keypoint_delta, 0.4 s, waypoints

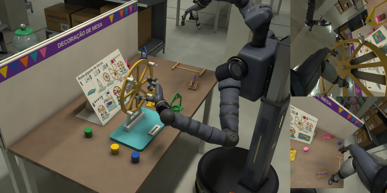R 266 616 1718, 1 100 -7, -70 5 71, 96, tips 15 -12 123, 24 105 124, 6 106 125, -10 40 66, -21 39 60. L -6 791 1299, -85 -4 52, -50 38 -78, 96, tips 15 12 123, 24 -106 124, 6 -107 125, -10 -40 66, -21 -39 60. Base. Camera 1049, 0 54 84, 100 0 0

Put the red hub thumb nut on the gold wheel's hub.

R500501500t500500500i499500500m500500500r500500500l500500500 L514502492499497499498497499t500500500i500500500m500500500r500500499l500500500
